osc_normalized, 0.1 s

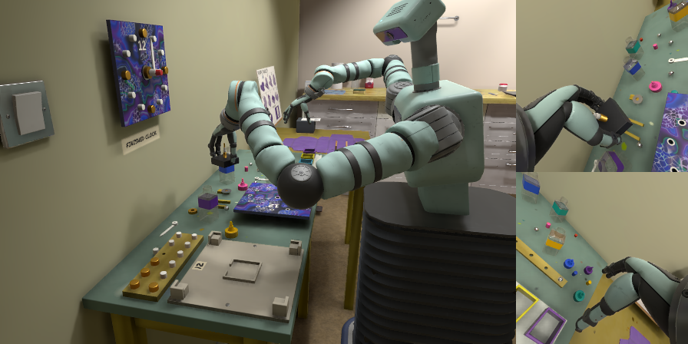R 469 -384 143, 0 0 -100, 100 0 0, 81, tips 13 -10 103, 18 89 104, 3 90 105. L 588 153 143, 0 0 -100, -87 49 0, 51, tips 12 -7 105, 18 -70 105, 3 -70 105. Base. Camera 252 1025 430, 25 -91 -34, -96 -26 -1

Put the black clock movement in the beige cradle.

[0.000, 0.003, 0.001, 0.000, 0.000, 0.000, -1.00, 0.000, 0.000, 0.000, 0.000, 0.000, 0.000, 0.000, 0.000, 0.000, 0.000, 0.003, -0.001, 0.000, 0.000, 0.000, 0.11, 0.000, 0.000, 0.000, 0.000, 0.000, 0.000, 0.000, 0.000, 0.000, -0.044, 0.077, 0.087]
